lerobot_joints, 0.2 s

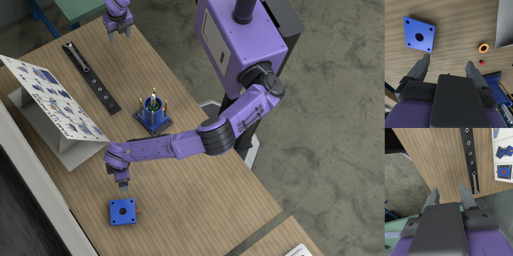R joints 105 66 83 127 -44 -112 4, 401 -220 262, 0 0 -100, 100 6 0, 52. L joints 119 27 30 84 -34 -62 35, 567 245 132, -1 0 -100, -19 -98 0, 90. Torso joints 824. Base. Camera 667 755 1688, -24 -34 -91, -91 40 9
{"right_j1.pos": 105.2, "right_j2.pos": 65.6, "right_j3.pos": 83.2, "right_j4.pos": 126.6, "right_j5.pos": -44.1, "right_j6.pos": -112.1, "right_j7.pos": 3.9, "right_grip.pos": 55, "left_j1.pos": 119.1, "left_j2.pos": 26.6, "left_j3.pos": 29.8, "left_j4.pos": 84.0, "left_j5.pos": -34.0, "left_j6.pos": -62.3, "left_j7.pos": 35.4, "left_grip.pos": 96, "t1.pos": 824.5, "forward.pos": 0.0, "left.pos": 0.0, "turn_left.pos": 0.0}

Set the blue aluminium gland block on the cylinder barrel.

{"right_j1.pos": 105.2, "right_j2.pos": 65.6, "right_j3.pos": 83.2, "right_j4.pos": 126.6, "right_j5.pos": -44.0, "right_j6.pos": -112.2, "right_j7.pos": 4.0, "right_grip.pos": 55, "left_j1.pos": 111.6, "left_j2.pos": 31.8, "left_j3.pos": 31.6, "left_j4.pos": 74.1, "left_j5.pos": -36.0, "left_j6.pos": -63.7, "left_j7.pos": 23.2, "left_grip.pos": 100, "t1.pos": 824.4, "forward.pos": 0.0, "left.pos": 0.0, "turn_left.pos": 0.0}
